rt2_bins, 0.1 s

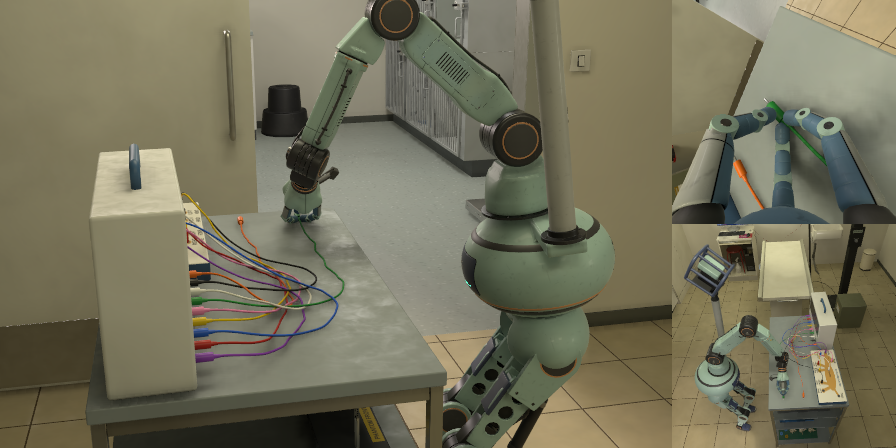R 452 -108 14, 14 -68 -72, -15 71 -69, 9, tips 0 -19 147, 9 3 146, -9 3 146. Base. Camera 329 1868 621, 2 -95 -30, -100 -1 -1

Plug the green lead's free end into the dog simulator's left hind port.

0 127 129 135 130 127 126 254 128 128 128 128 128 128 128 128 128 128 128 128
